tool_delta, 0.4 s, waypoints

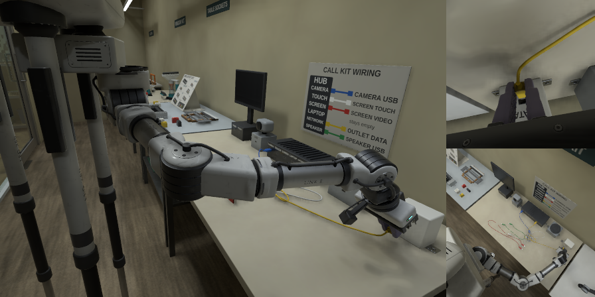R 417 385 510, 53 81 25, -41 -1 91, 14. Base. Camera 425, 1 34 94, 100 -2 0

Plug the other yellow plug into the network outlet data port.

R499499501500500500493 B500500500
